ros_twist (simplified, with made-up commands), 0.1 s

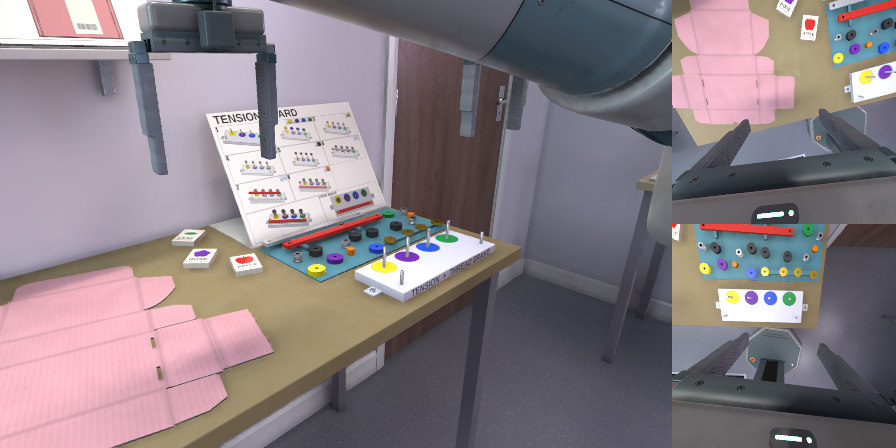R 441 -38 267, 0 0 -100, 0 -100 0, 128. L 472 474 270, 0 0 -100, 0 -100 0, 128. Base. Camera -47 671 380, 76 -55 -35, -59 -81 0

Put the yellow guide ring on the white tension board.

right_twist: {linear: {x: 0.000, y: 0.003, z: 0.000}, angular: {x: 0.00, y: 0.00, z: 0.00}}
right_gripper: {position: 0.128}
left_twist: {linear: {x: 0.000, y: 0.003, z: -0.001}, angular: {x: 0.00, y: 0.00, z: 0.00}}
left_gripper: {position: 0.128}
cmd_vel: {linear: {x: 0.122, y: 0.247}, angular: {z: 0.02}}
